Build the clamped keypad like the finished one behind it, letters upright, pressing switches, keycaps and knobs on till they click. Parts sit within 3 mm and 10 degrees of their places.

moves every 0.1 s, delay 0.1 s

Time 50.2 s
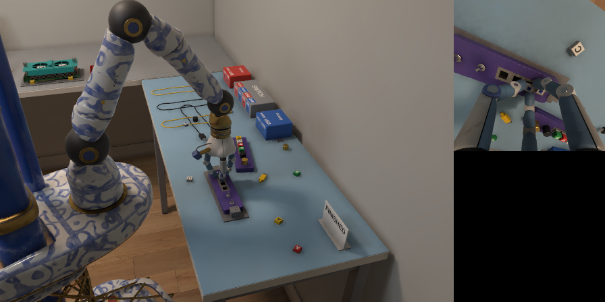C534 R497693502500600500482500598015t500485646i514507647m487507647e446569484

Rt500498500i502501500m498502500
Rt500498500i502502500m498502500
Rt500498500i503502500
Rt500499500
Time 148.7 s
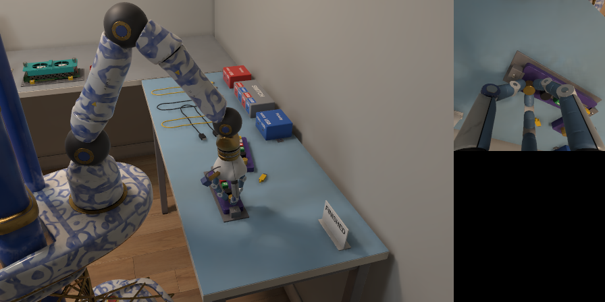C534 R504690473505600504472498596016t500484646i513508646m486508646e445568475

hold
hold
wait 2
Rt500503499i497498499m503498499
Rt500499500i499500500m501500500
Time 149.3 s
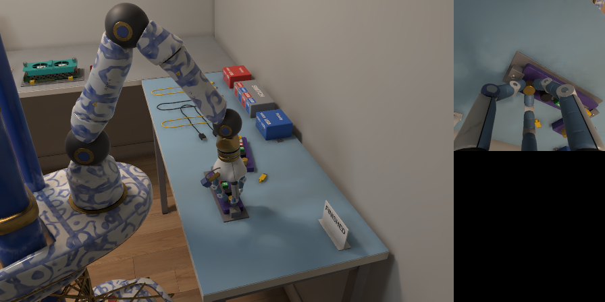C534 R504691473505600504472498596016t500484646i513508646m486508646e446569475

Ri501500500m499500500
Rt500499500i501501500m499501500
Rt500498500i502501500m498501500
Rt500497500i502501500m497501500
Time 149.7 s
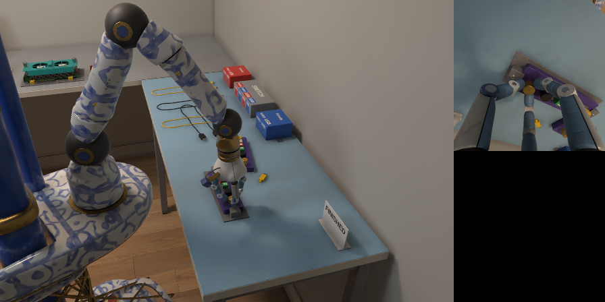C534 R504691473505600504472498596019t500483646i515508647m484509647e446569475

Ri503502500
Rt500498500i503502500m498501500
Rm499501500
Rt500499500
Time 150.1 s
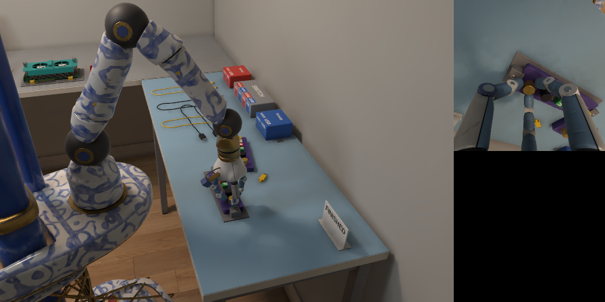C534 R504691473505600504472498596025t500480646i517510647m482510647e446569475

Rt500499500m500501500
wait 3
R500495500
R500485500
R500483500
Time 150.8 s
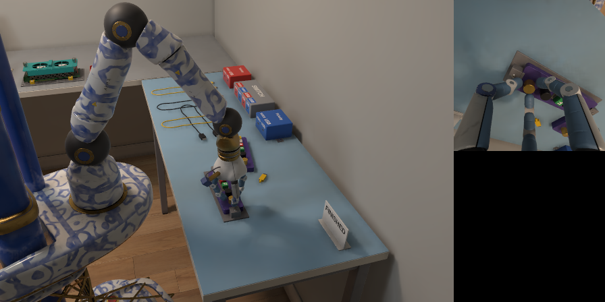C534 R504689473505600504472498596027t500478646i519511647m481511647e445568475

R500490500
hold
hold
hold
R500501501498500503500t500505500i496497500m504498500
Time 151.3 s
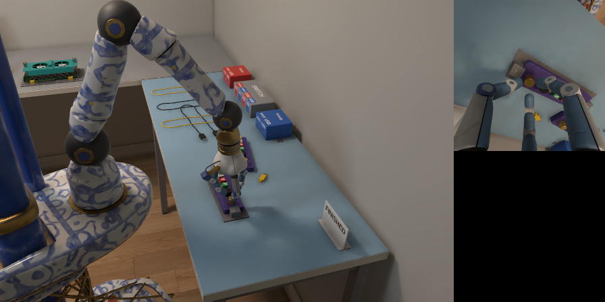C534 R505686473505600504472498596027t500478646i519511647m481511647e442567475

R500502501496500505500
R501502500497500504500t500505500i495497500m504497500
Rt500505500i495498500m505497500
R500501500t500504500i495498500m505497500
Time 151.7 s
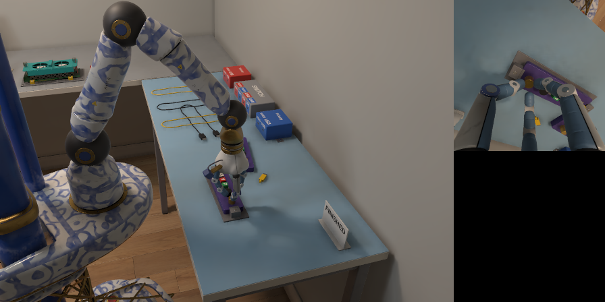C534 R504686473500600500472500596015t500485646i514508647m486508647e445568476

Rt500505500i495497500m505497500
R500502500t500505500i495497500m505497500
R500504500t500505500i495497500m505497500
R500507500t500505500i495497499m505497499
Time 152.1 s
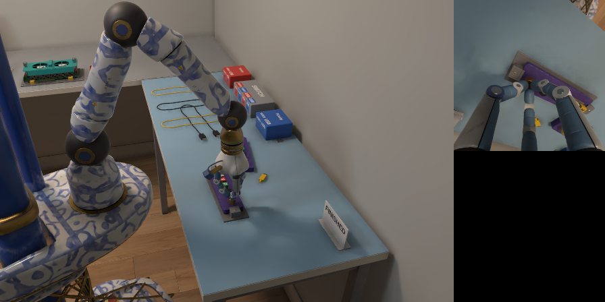C534 R504687473500600500472500596002t500491647i508504647m492504647e445568476

R500509500t500505500i496498500m505498500
R500512500t500507497i491495495m509495495
R500514500t500521487i474485479m526485479
Rt500532474i461478459m539478459
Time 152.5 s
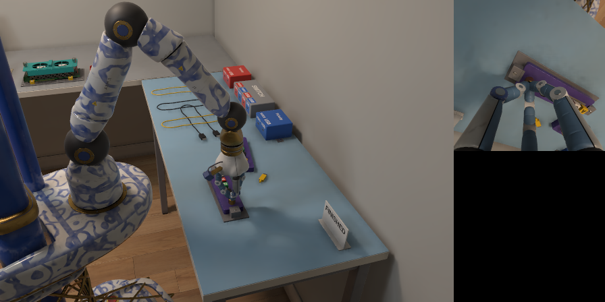C534 R505688473501600500473500596000t500494646i505504646m494504646e446569476

Rt500535470i459476452m541476452
R499512501t500534471i460476453
Ri460477454m540477454
R499511501t500533473i461477455m539477455
R499507501t500518485i473484474m527484474
R499501501500500500500t500487499i503502496m497502496
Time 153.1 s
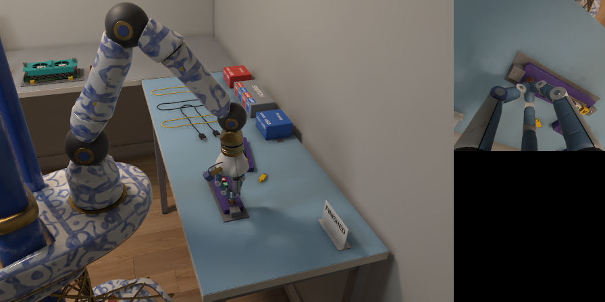C534 R505688473501600500473500596000t500494645i505503645m495503645e446569476

R503485500500500494500t500463502i531518502m469518502
R508467500500500486500i534521503m466521503
R512458500500500476500t500474502m472517503
R517460500500500470500t500490500
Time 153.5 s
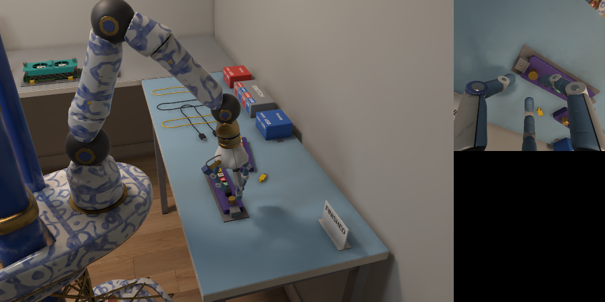C534 R507679473515599500473504596058t500461647i531518647m469518647e439566475

R518463500501500469500
R516466500501500472500
R511472500500500480500
R507478501500500488500
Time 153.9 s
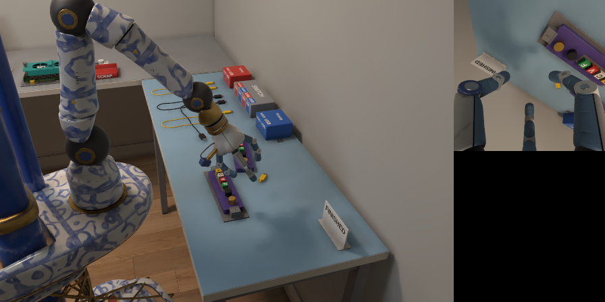C534 R515664473554584500477514596074t500455647i539523647m461523647e419561473

R504486501
R501492500
hold
hold
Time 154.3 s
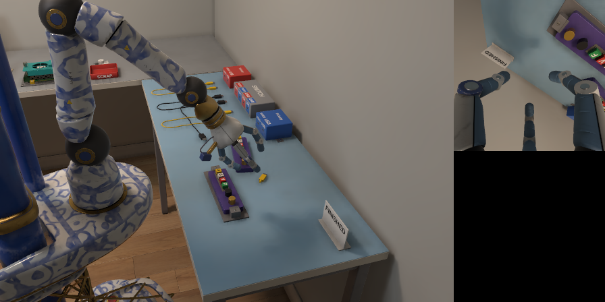C534 R517658473559580500478516596074t500455647i539523647m461523647e413561472

hold
hold
hold
hold
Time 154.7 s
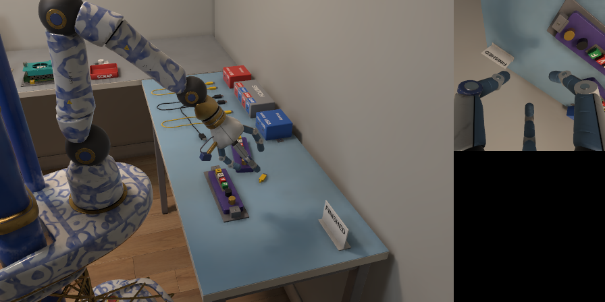C534 R517658473559580500478516596074t500455647i539523647m461523647e413561472

hold
hold
hold
hold
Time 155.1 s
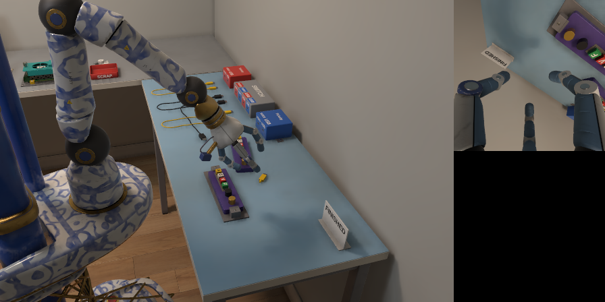C534 R517658473559581500478516596074t500455647i539523647m461523647e413561472

done
